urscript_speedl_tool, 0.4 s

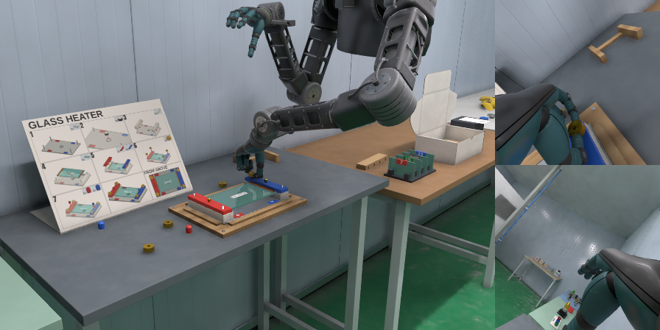R -9 97 1416, -32 70 -64, -30 -71 -63, 96, tips 15 -12 123, 21 106 124, 4 106 125, -13 107 122. L 11 500 1393, 1 100 -1, 61 -1 -79, 7, tips 16 -31 106, 22 -63 107, 7 -43 65, -10 -41 58. Base. Camera 546, 0 31 95, 100 0 0

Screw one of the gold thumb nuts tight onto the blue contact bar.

speedl(in_tool([0.000, 0.000, 0.000, 0.00, 0.00, 0.00]), a=5) # right
rq_move(0) # right
set_thumb([0.000, 0.000, 0.000]) # right
set_index([0.000, 0.000, 0.000]) # right
set_middle([0.000, 0.000, 0.000]) # right
set_ring([0.000, 0.000, 0.000]) # right
speedl(in_tool([0.001, -0.003, 0.000, -0.03, 0.00, 1.58]), a=5) # left
rq_move(255) # left
set_thumb([0.001, 0.008, 0.005]) # left
set_index([0.000, -0.008, 0.005]) # left
set_middle([0.000, -0.003, -0.002]) # left
set_ring([0.000, -0.004, -0.005]) # left
set_base([0.000, 0.000, 0.000])
